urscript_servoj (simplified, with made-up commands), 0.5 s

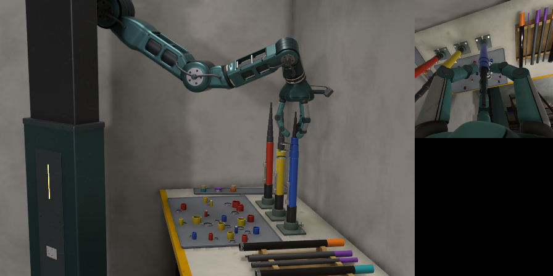R joints 73 51 63 39 -99 117, 310 -515 303, 0 0 -100, -100 -3 0, 27, tips 0 -21 152, 19 11 152, -19 11 152. Torso joints 734. Base. Camera -1062 -1232 548, 79 59 -17, 61 -80 1
servoj([1.2720, 0.8905, 1.0922, 0.6763, -1.7232, 2.0348])
rq_move(209)
set_thumb([0.000, -0.021, 0.152])
set_index([0.019, 0.011, 0.152])
set_middle([-0.019, 0.011, 0.152])
set_torso([0.734])
set_base([0.000, 0.000, 0.0000])

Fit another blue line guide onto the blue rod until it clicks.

servoj([1.2721, 0.8950, 1.0965, 0.6773, -1.7305, 2.0407])
rq_move(235)
set_thumb([0.000, -0.014, 0.153])
set_index([0.012, 0.007, 0.152])
set_middle([-0.012, 0.007, 0.152])
set_base([0.000, 0.000, 0.0003])
